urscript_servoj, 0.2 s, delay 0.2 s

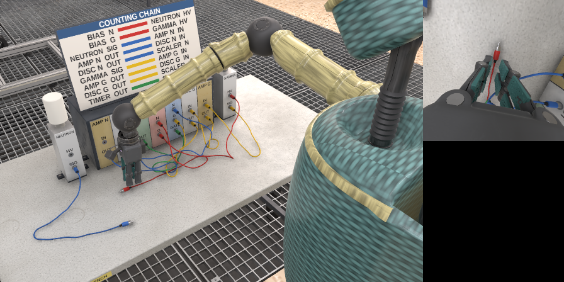R joints 103 10 62 86 -74 -62 -5, 765 144 49, 2 7 -100, 97 -25 0, 18. Torso joints 643. Camera -209 644 961, 61 -53 -59, -67 -74 -3
servoj([1.7924, 0.1677, 1.0841, 1.5093, -1.2939, -1.0788, -0.0954])
rq_move(215)
set_torso([0.643])

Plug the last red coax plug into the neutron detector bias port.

servoj([1.7634, 0.1557, 1.0583, 1.4951, -1.3113, -1.0446, -0.0896])
